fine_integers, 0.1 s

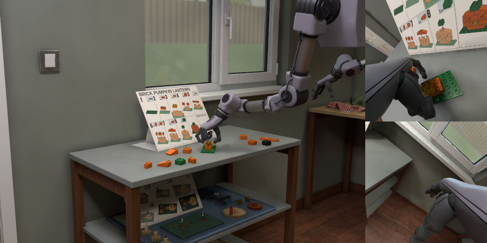R 364 -428 198, 0 0 -100, 100 0 0, 96, tips 15 -12 123, 26 105 124, 5 106 125, -16 106 122, -40 102 103. L 500 295 29, -4 -3 -100, -62 -78 5, 26, tips 15 -18 110, 23 -74 109, 5 -44 66, -12 -41 59, -27 -39 54. Base. Camera -833 1570 477, 75 -63 -18, -64 -77 0
36438,-42829,19772,-22212,-22215,-1,9600,1502,-1203,12307,2592,10541,12444,500,10632,12533,-1610,10616,12175,-3972,10201,10319,49970,29453,2893,29270,-10153,-359,2602,1463,-1774,10987,2338,-7402,10946,500,-4352,6581,-1155,-4112,5893,-2737,-3864,5361,0,0,0

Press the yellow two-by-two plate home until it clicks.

36439,-42834,19775,-22212,-22216,-1,9600,1499,-1201,12307,2592,10539,12445,500,10631,12533,-1610,10615,12175,-3972,10200,10320,49605,29191,4823,29243,-10499,-521,2655,1560,-1779,10866,2380,-7437,10939,500,-4362,7168,-1155,-3964,6428,-2737,-3713,5800,4,16,0
